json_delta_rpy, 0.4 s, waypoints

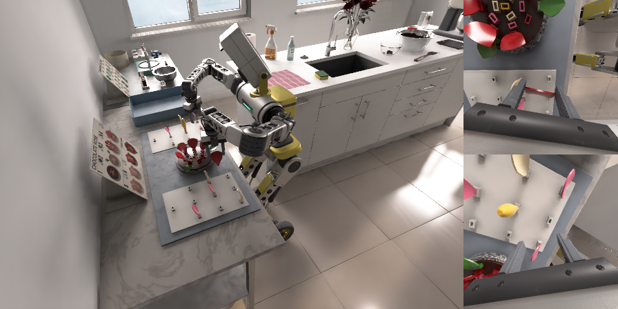R 309 -298 120, -8 -3 -100, -82 -56 8, 64. L 327 110 156, -3 1 -100, -97 24 3, 58. Base. Camera 569 965 895, -27 -71 -65, -92 39 -5

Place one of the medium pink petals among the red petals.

{"right": {"position": {"x": -5.9, "y": -80.7, "z": 0.3}, "rotation": {"roll": 1.9, "pitch": -2.8, "yaw": 38.6}}, "left": {"position": {"x": 0.8, "y": -46.3, "z": 0.0}, "rotation": {"roll": -1.6, "pitch": 0.3, "yaw": -39.5}, "grip": 0.49}, "base": {"forward": -0.1, "left": 0.0, "turn_left": 0.0}}
